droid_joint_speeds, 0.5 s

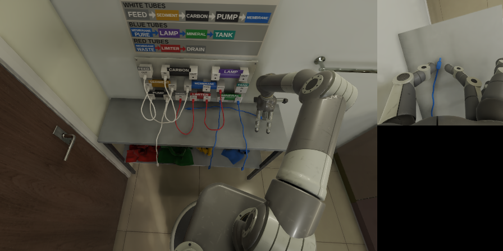R joints 9 72 23 72 134 -53 55, 748 -17 855, 14 -28 -95, -99 -7 -12, 21, tips 0 -23 176, 30 125 157, 0 21 178, -30 125 157. Torso joints 917. Base. Head 22 60. Camera 2 182 1770, 47 19 -86, 37 -93 0

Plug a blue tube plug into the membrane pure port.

[0.28, 0.33, 0.50, -0.48, 0.40, -0.39, -0.30, 0.86, 0.000, 0.000, 0.000, 0.000, 0.000, 0.000, 0.000, 0.000, 0.000, 0.000, 0.000, 0.000, 0.003, 0.000, 0.000, 0.000, 0.00, 0.00]
